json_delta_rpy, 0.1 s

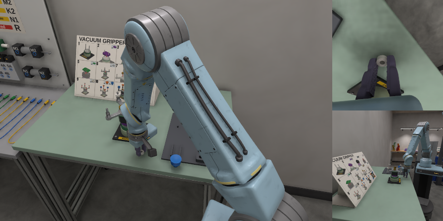R 477 -174 23, 0 0 -100, 24 97 0, 17. Base. Camera 149 261 651, 35 -70 -62, -89 -46 2

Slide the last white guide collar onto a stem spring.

{"arm": {"position": {"x": -2.9, "y": 2.8, "z": 10.8}, "grip": 0.14}}
